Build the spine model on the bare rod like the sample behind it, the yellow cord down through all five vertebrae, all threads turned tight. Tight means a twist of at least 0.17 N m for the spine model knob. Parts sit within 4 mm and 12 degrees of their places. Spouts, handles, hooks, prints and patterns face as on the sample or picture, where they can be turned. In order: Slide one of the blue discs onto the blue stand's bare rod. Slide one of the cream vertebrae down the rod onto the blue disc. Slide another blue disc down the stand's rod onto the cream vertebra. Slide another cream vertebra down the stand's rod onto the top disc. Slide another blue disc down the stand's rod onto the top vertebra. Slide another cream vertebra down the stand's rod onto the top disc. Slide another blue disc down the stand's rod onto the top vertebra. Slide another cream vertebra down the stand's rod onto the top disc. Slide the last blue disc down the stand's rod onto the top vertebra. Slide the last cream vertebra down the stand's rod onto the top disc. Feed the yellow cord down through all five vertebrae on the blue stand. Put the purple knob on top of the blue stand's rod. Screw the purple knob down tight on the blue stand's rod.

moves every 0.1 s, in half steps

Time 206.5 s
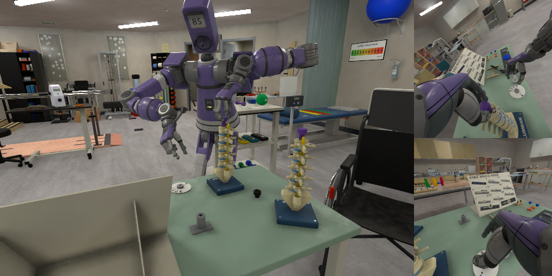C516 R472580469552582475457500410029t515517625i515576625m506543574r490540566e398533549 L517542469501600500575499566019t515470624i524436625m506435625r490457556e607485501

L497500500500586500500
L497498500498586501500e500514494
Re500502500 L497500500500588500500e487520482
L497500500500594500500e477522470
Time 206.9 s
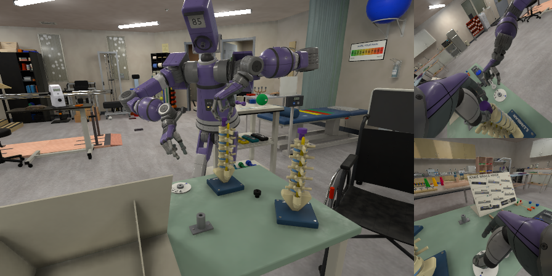C516 R472580469552582475457500410029t515517625i515576625m506543574r490540566e398533549 L517542469500600500599500510020t515470624i524436625m506436625r490457556e608488501

L497500500500600500500
L497500500500608500500
L496500501502612499500
L497500503502614499500e416494435
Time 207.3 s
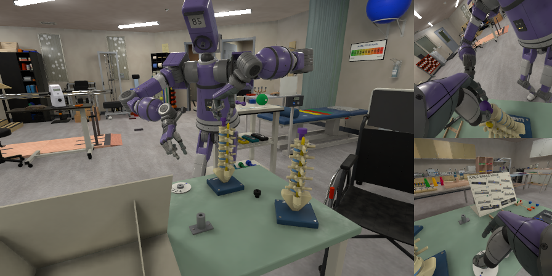C516 R472580469552582475457500410029t515517625i515576625m506543574r490540566e398533550 L517542468500600500579500439020t516470624i524436625m506436625r490457556e598490491

L497500503502616499500
L497500503500614497500
L497500503500612497500e410488456
L498500504499614498500
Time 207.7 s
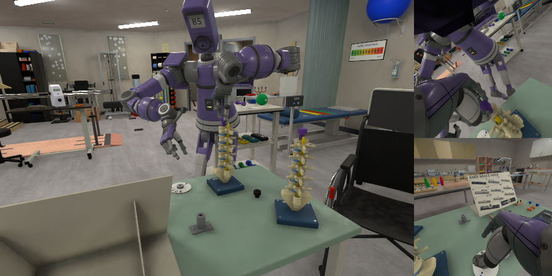C516 R472580469552582476457500410029t515517625i515576625m506543574r490540566e398533549 L517542468499600500511500401019t516470624i524436625m506436625r490457556e580489480

L498498504499614498500e421486472
L498498504499608496500e425474480
L498500504499592496500e440456491
L500498503499568496500e459460498
